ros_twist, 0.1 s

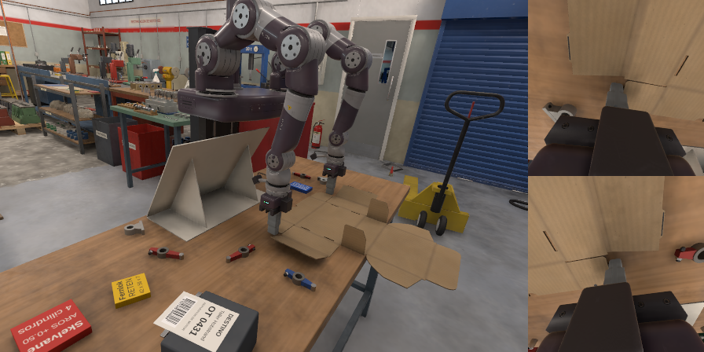R 313 -197 15, -1 0 -100, 0 -100 0, 0. L 314 207 15, 1 0 -100, 0 -100 0, 0. Base. Camera 699 -810 463, -54 76 -36, 80 60 7

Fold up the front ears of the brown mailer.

right_twist: {linear: {x: 0.001, y: -0.001, z: -0.019}, angular: {x: 0.00, y: 0.00, z: 0.00}}
right_gripper: {position: 0.000}
left_twist: {linear: {x: 0.003, y: 0.000, z: -0.019}, angular: {x: 0.00, y: 0.00, z: 0.00}}
left_gripper: {position: 0.000}
cmd_vel: {linear: {x: 0.000, y: 0.000}, angular: {z: 0.00}}
